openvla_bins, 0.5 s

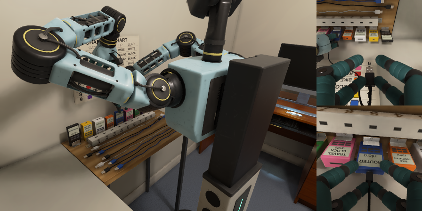R -203 9 1058, -34 70 63, -61 35 -71, 29, tips 19 -23 131, 19 23 131, -19 7 129, -19 -6 129. L -227 -124 772, -35 70 62, -66 28 -69, 17, tips 19 17 131, 19 -16 131, -19 -12 130, -19 15 131. Base. Camera 579, 5 -91 -42

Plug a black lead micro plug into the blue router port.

128 128 128 128 128 128 67 128 128 128 128 128 128 128 131 132 128 124 132 128 128 128 128 128 128 38 128 128 128 128 128 128 128 128 128 128 128 128 128 128 128
